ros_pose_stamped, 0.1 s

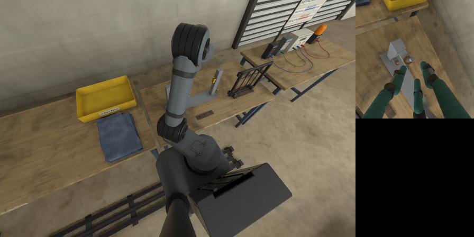R 577 -135 366, 51 13 -85, 82 22 52, 40. Base. Camera 0 146 929, 45 -21 -87, -41 -91 0
pose: {position: {x: 0.5768, y: -0.1351, z: 0.3661}, orientation: {x: 0.586, y: 0.764, z: 0.213, w: 0.167}}
gripper: {position: 0.0400}
base: {forward: 0.0000, left: 0.0000, turn_left: 0.000}

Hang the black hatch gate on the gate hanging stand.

pose: {position: {x: 0.5767, y: -0.1382, z: 0.3657}, orientation: {x: 0.586, y: 0.763, z: 0.215, w: 0.166}}
base: {forward: 0.0000, left: -0.0414, turn_left: 0.000}
